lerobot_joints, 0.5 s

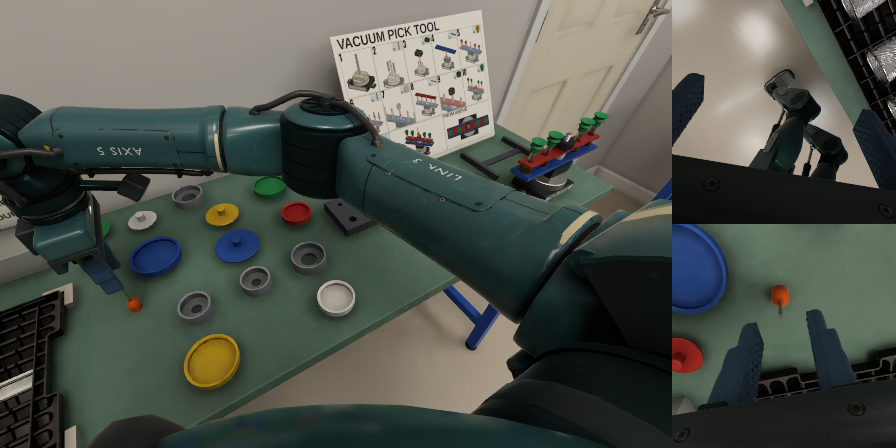R joints 85 -7 -82 60 -97 95 -24, 490 93 91, -2 1 -100, -100 -1 2, 33. L joints 90 107 -66 120 -78 111 -121, 252 479 217, 1 1 -100, 70 -71 0, 110. Torso joints 409. Base. Head -30 45. Camera 100 -41 459, 61 -35 -71, -50 -87 0
{"right_j1.pos": 84.7, "right_j2.pos": -6.5, "right_j3.pos": -82.3, "right_j4.pos": 60.3, "right_j5.pos": -97.5, "right_j6.pos": 94.6, "right_j7.pos": -24.2, "right_grip.pos": 30, "left_j1.pos": 90.3, "left_j2.pos": 107.0, "left_j3.pos": -65.7, "left_j4.pos": 119.6, "left_j5.pos": -77.8, "left_j6.pos": 110.9, "left_j7.pos": -120.6, "left_grip.pos": 100, "t1.pos": 409.2, "forward.pos": 0.0, "left.pos": 0.0, "turn_left.pos": 0.0, "pan.pos": -30.0, "tilt.pos": 45.1}

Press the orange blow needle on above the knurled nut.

{"right_j1.pos": 81.9, "right_j2.pos": -7.0, "right_j3.pos": -84.6, "right_j4.pos": 59.0, "right_j5.pos": -99.8, "right_j6.pos": 91.0, "right_j7.pos": -24.8, "right_grip.pos": 30, "left_j1.pos": 90.3, "left_j2.pos": 107.0, "left_j3.pos": -65.7, "left_j4.pos": 119.6, "left_j5.pos": -77.8, "left_j6.pos": 110.9, "left_j7.pos": -120.5, "left_grip.pos": 100, "t1.pos": 409.1, "forward.pos": 0.0, "left.pos": -0.1, "turn_left.pos": 0.0, "pan.pos": -29.9, "tilt.pos": 45.1}
